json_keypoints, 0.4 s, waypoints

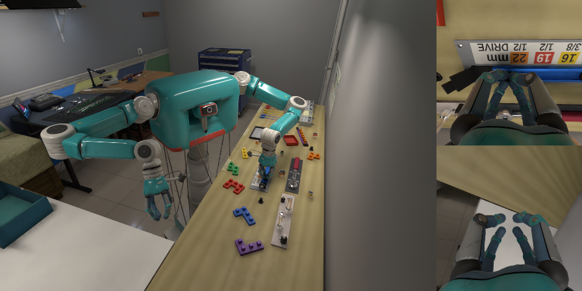R 425 -406 166, 45 -13 -88, 20 -95 24, 22, tips 0 -18 123, 17 0 123, 0 17 123, -18 0 123. L 387 142 29, 2 -2 -100, -97 25 -2, 3, tips 0 7 122, 11 0 124, 0 -9 123, -7 0 122. Base. Camera 960 -577 745, -68 52 -52, 61 79 -2
{"right": {"points": [371.0, -390.6, 272.6, 420.7, -386.0, 161.4, 428.9, -425.6, 171.3], "thumb": [0.0, -17.6, 123.0], "index": [17.3, 0.0, 123.1], "middle": [0.0, 17.5, 123.4], "ring": [-18.0, 0.0, 123.4]}, "left": {"points": [385.4, 144.4, 148.6, 376.1, 144.8, 28.4, 398.6, 139.0, 28.9], "thumb": [0.0, 7.5, 122.4], "index": [10.8, 0.0, 123.9], "middle": [0.0, -9.2, 122.7], "ring": [-6.5, 0.0, 121.8]}, "base": [0.0, 0.0, 0.000]}

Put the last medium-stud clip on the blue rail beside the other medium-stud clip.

{"right": {"points": [370.2, -388.5, 273.8, 419.9, -383.8, 162.7, 428.2, -424.0, 172.7], "thumb": [0.0, -17.2, 122.7], "index": [17.4, 0.0, 123.2], "middle": [0.0, 17.4, 123.4], "ring": [-17.9, 0.0, 123.6]}, "left": {"points": [349.9, 206.1, 142.9, 340.5, 208.3, 22.9, 359.9, 203.4, 22.9], "thumb": [0.0, -12.2, 107.6], "index": [-21.6, 0.0, 98.8], "middle": [0.0, 20.0, 99.6], "ring": [20.9, 0.0, 98.8]}}
